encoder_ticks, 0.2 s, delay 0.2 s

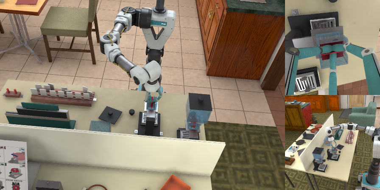R joints 99 13 -87 57 -79 102 77, 603 24 189, -20 5 -98, -83 52 20, 0, tips 0 -5 198, 5 2 199, -7 5 199. Torso joints 290. Camera 1705 33 1357, -70 -4 -71, -12 99 6
3177,2196,1059,2697,1154,3206,2925,0,0,-5,198,5,2,199,-7,5,199,290

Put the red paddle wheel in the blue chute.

3178,2195,1059,2695,1155,3207,2925,2,0,-7,198,5,2,199,-7,6,199,290
